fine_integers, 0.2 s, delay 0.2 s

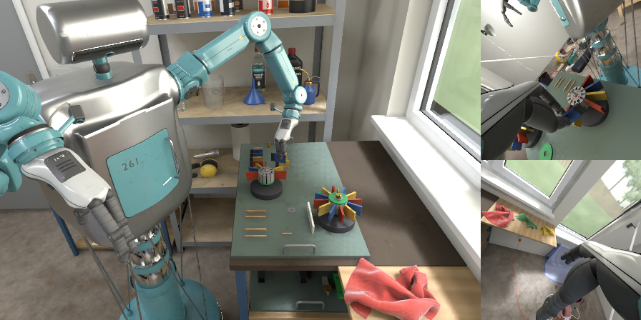R 390 -267 1218, 0 0 -100, 100 0 0, 96, tips 15 -12 123, 21 106 124, 4 106 125. L 287 471 945, 0 -1 -100, -23 97 -1, 0, tips 15 -40 125, 16 -56 126, 7 -45 63. Base. Camera 770 -412 1541, -52 68 -52, 81 58 -6
39036,-26653,121823,22213,22212,-21,9600,1501,-1200,12308,2122,10562,12425,403,10632,12533,28713,47053,94499,3608,-31184,188,0,1505,-4008,12452,1605,-5590,12555,679,-4486,6300,0,0,0

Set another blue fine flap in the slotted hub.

39039,-26659,121817,22217,22221,-6,9600,1500,-1198,12309,2123,10561,12426,403,10630,12534,31672,41043,94481,1645,-31385,423,0,1604,-5093,12074,1788,-4523,12165,677,-4493,6294,8,10,1
